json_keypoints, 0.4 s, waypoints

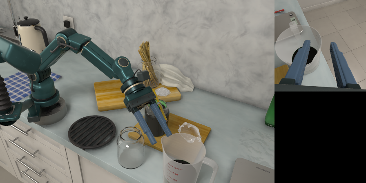R 356 -408 188, 32 -77 -56, -94 -33 -9, 39. Camera 189 -869 657, 18 81 -55, 98 -21 1
{"arm": {"points": [317.5, -316.0, 254.6, 384.0, -398.2, 190.6, 328.5, -417.7, 185.3]}}

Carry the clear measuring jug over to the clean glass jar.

{"arm": {"points": [337.9, -358.8, 188.9, 404.4, -441.6, 125.8, 349.1, -461.9, 121.8]}}
